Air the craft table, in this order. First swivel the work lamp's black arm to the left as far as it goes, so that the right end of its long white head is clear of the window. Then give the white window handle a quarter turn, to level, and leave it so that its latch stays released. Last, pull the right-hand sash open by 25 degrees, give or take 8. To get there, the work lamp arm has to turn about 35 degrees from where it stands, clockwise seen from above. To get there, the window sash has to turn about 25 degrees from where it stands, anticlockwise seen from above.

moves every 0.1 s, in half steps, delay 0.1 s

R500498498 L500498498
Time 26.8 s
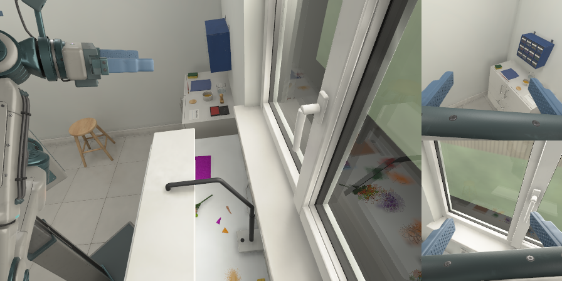C542 R465541358585529543549483415110e407588271 L255541532548529583587500450110e174596481

R500502500500502502500
R502510500499504506493
R503522503497510515500
R505536505498514525486
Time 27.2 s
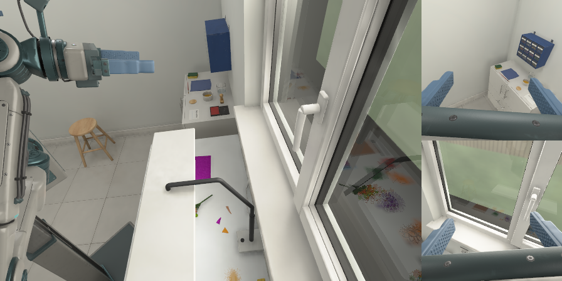C542 R465542358585531542548484414103e407588271 L255540532547529583587500450110e174595480

R508548506497520533500
R508554508496522538493 L496500501
R508556508496524538500
R508558508496522538493
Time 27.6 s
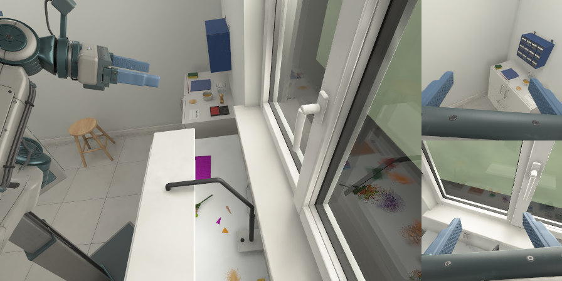C542 R467550359582548532541491409089e400577271 L255541532547529583587500450110e174595480

R508558508496522538500
R510558508497522540493
R510556506497524540500
R508556506497524540493
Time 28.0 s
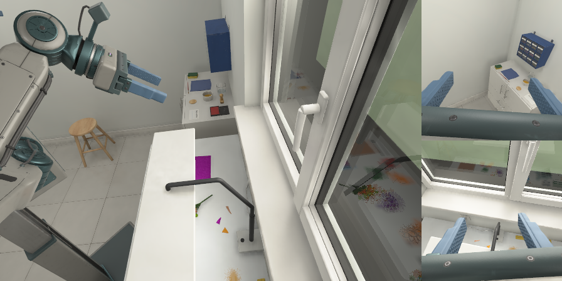C542 R469561361572567520529497404075e397565275 L255541532547529583587500450110e174596481

R506556507495524540500
R506556509495522540493
R506552507496522536500
R505546505497520533493
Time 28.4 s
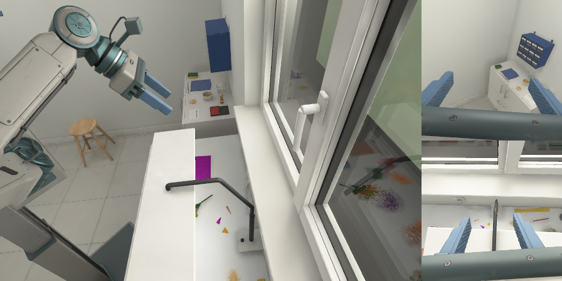C542 R470571362556583509516500401061e397555282 L255541532547529583587500450110e174596481

R505538503498516527500
R504526501498510519500
R502514498498506511500
hold
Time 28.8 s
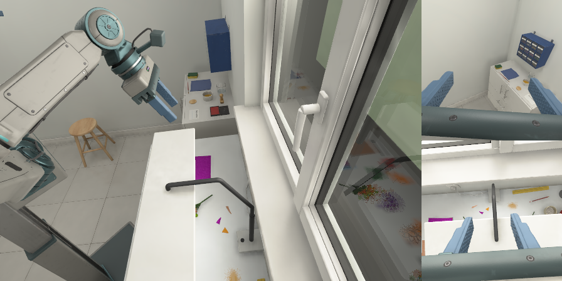C542 R471577363543590503507500400054e401551287 L255541532547529583587500450110e174596481

hold
hold
hold
hold
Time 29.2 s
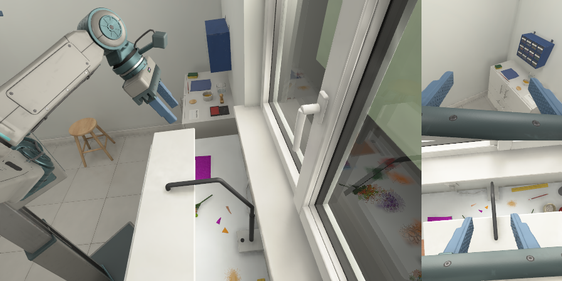C542 R471578363542591502506500400054e401550288 L255541532547529583587500450110e174596481

hold
hold
hold
R497496497
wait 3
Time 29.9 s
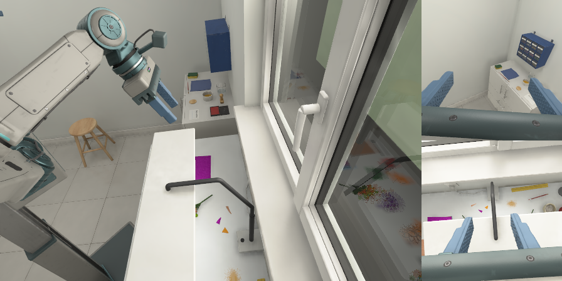C542 R471577363542591502506500400054e401550288 L255541532547529583587500450110e174596481

hold
R500502498 L500500498e500502500
R500510498e500512500 L500508498e500510500
R500520498e500522500 L498520498e500522500
R500532498e500534500 L498532498e500534498
R498544498e500546500 L498544498e504550507
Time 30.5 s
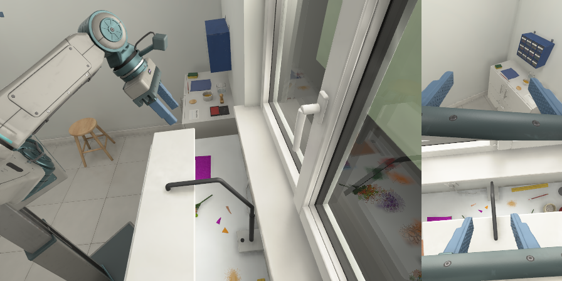C542 R471579363542591502506500400054e401552288 L255542532547529583587500450110e174597481

R498556498e505558497 L498556498e513568530
R498562498e509564494 L500564498e524584552
R500558500e505560497 L500560500e516574535
R500554500e502554500 L500554500e507560513
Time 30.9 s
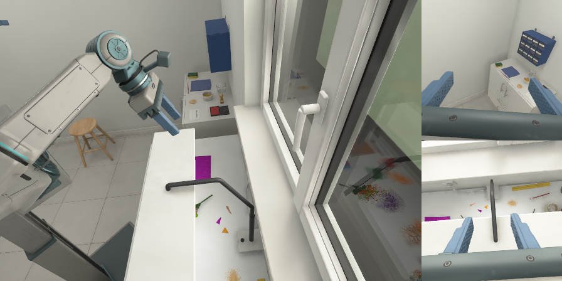C542 R471588363542591502506500400054e402562287 L255551532548529583587500450110e176608486

R500550498e500552500 L498550498e500552498
R499550496e500552500 L497550495e500554502
R497548495e498550500 L497548495e497548495
R497548497e500552500 L497550497e500552500
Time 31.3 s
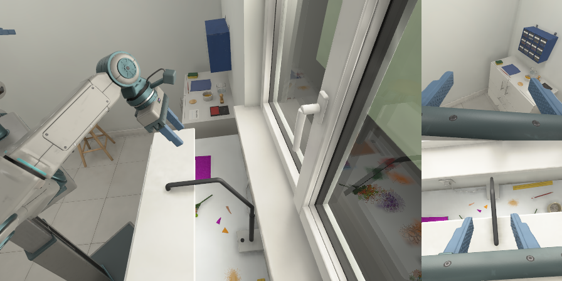C542 R471598363542591502506500400054e402571287 L255561532547529583587500450110e177619488

R498548498e498550500 L498548500e495546489
R500550500e500552500 L500550500e500552498
R500548500e498550500 L500548498e496546491
R500548498e500550500 L499550496e500552502
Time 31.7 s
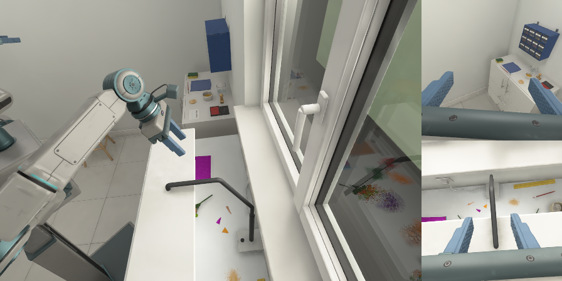C542 R471607363542591502506500400054e402580287 L255570532547529583587500450110e177627487

R500548498e500552500 L497550497e501552504
R499550496e500552500 L498550498e501554504
R500552498e502554500 L498552498e503554503
R498552498e500554500 L500552498e500554502
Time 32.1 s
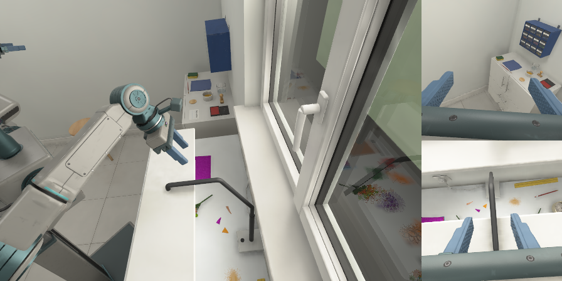C542 R471616363542591502506500400054e402589287 L255579532547529583587500450110e177636488

R498550498e498552500 L500550498e497550495
R498550498e500552500 L500550498e497550495
R500548498e500552500 L498548498e497550495
R500544498e497548503 L497544497e492540481
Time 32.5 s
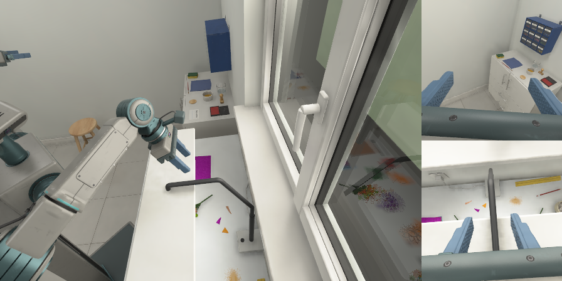C542 R471625363542591502506500400054e402598287 L255588532547529583587500450110e177645487

R500536498e491538506 L498536498e478520450
R498524498e491526506 L498524498e479508452
hold
hold
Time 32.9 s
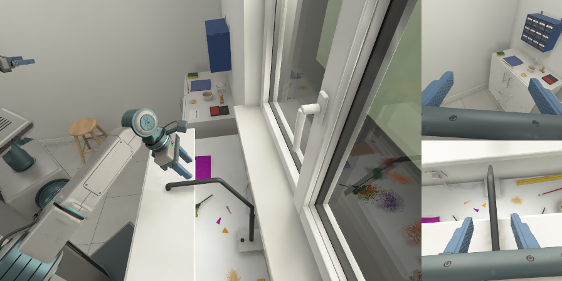C542 R471632363542591502506500400054e401605288 L255595533547529583587500451110e174650481

hold
hold
R506516501
R515534501
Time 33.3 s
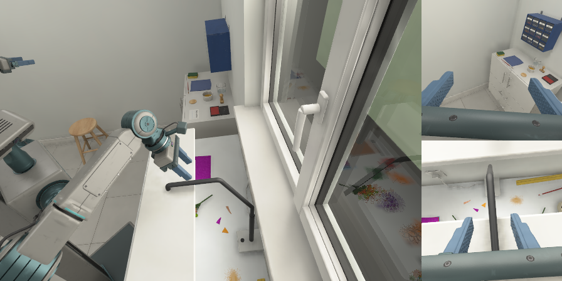C542 R471632363542591502506500400054e401605288 L255595532547529583587500450110e174650480

R525558501
R535574502 L501498496
R537578502
R533572503500502500460
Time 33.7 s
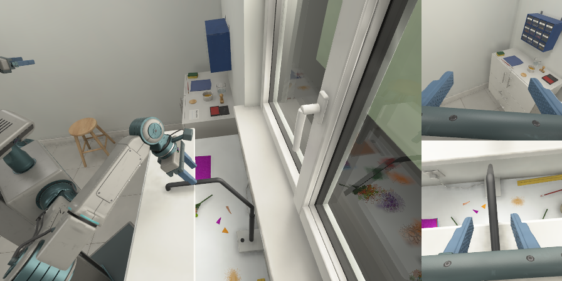C542 R474640363542591502506500400054e408613286 L254595532548529583587500450110e174651480

R523554501500502500460
R515534501500500500460
R504516499
hold
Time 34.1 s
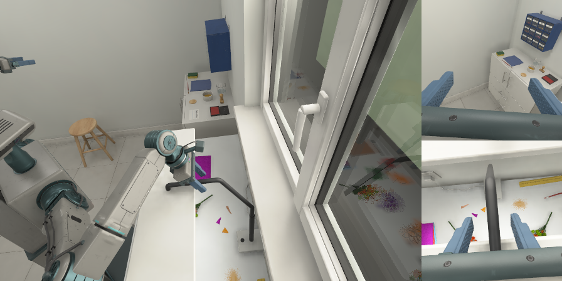C542 R480651364542591502506500400054e416624285 L255595532548529583587500450110e174651481

R498500498500500500465
hold
hold
hold
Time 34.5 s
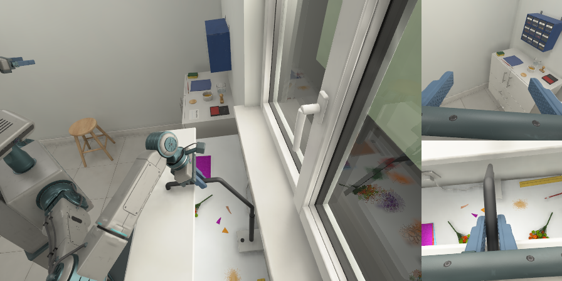C542 R480652364542591502506500400016e417626285 L255595532547529583587500450110e174651481

hold
hold
hold
R499498504502502502500
R499498513507508503500
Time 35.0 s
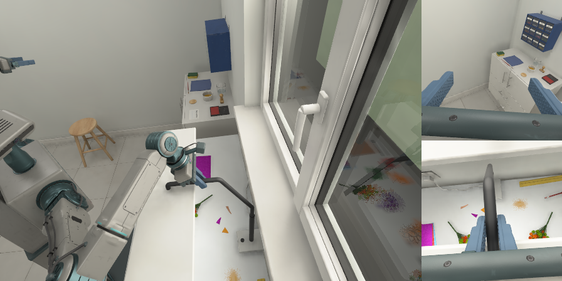C542 R480652364542591502505500400015e417626285 L255595532547529583587500450110e174651481

R498498527512516506500
R499498539518524506500
R500498547520528508500
R503498551523530509500
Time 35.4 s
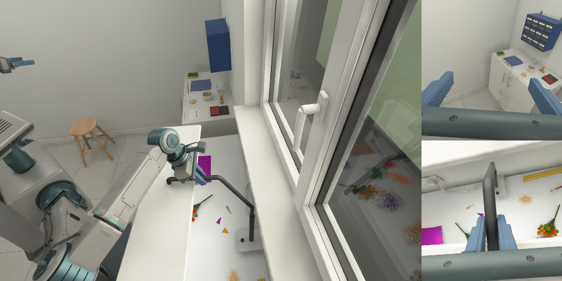C542 R480652368540592503494506400016e415618288 L255595532547529583587500450110e174651481

R506498552524530507500
R508498554524530507500
R512498553526530504500
R514498552525530502500
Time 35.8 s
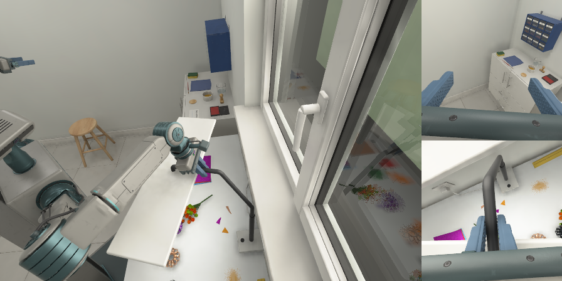C542 R481652377537593508475518405016e412607296 L255595532547529583587500450110e174651481

R516498552527530502500
R519498549525528501500
R518498543521524501500
R514498534514518499500
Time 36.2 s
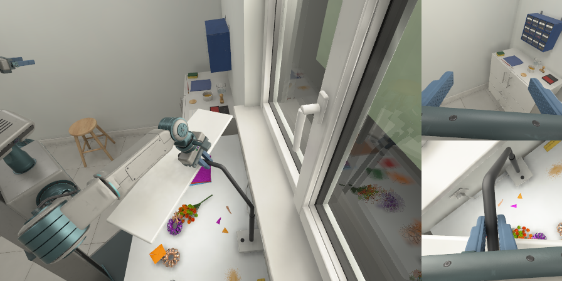C542 R484652385538592514457530415016e412600303 L255595532547529583587500450110e174651481

R509498521510510500500
hold
hold
hold
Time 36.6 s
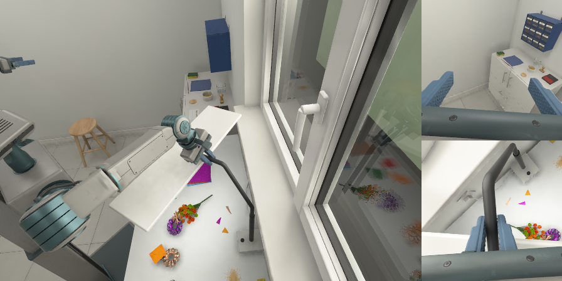C542 R486652389539591515451534420016e412597307 L255595532547529583587500450110e174651481

hold
R499498504500500500500
R502498508500504500500
R505498511500506500500
R505498513500508500500
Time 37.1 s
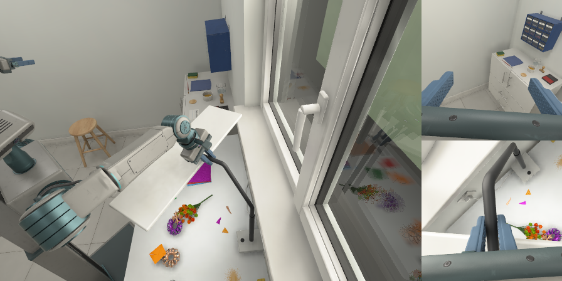C542 R486652389539591515450535421015e412596308 L255595532547529583587500450110e174651481

R505498513500508500500
R505498513500506500500
R498498500500500500500
R498498500500498500500
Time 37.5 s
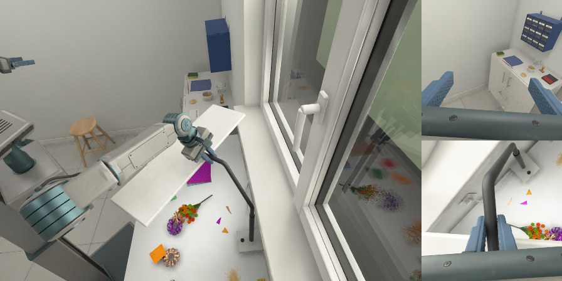C542 R487652390539591513447534423016e412594312 L255595531548529583587500450110e174651481

hold
hold
hold
hold
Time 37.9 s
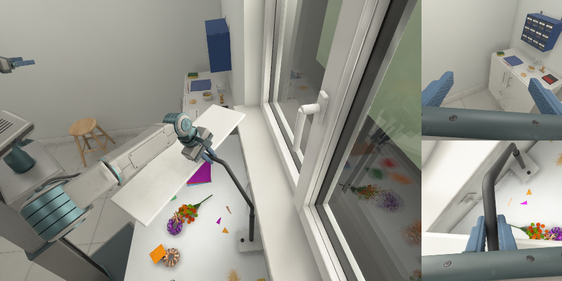C542 R487652390539591513447534423015e412594311 L255595532547529583587500450110e174651481

R498498500500500500500
hold
hold
hold
R498498500500500500538
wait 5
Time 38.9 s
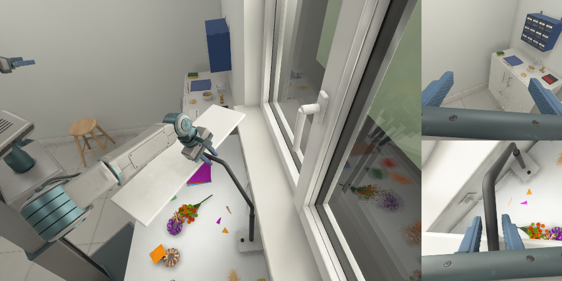C542 R487652390539591513447534423039e412594311 L255596532547529583587500450110e174651481

hold
hold
R499496496
R493486495502498500500
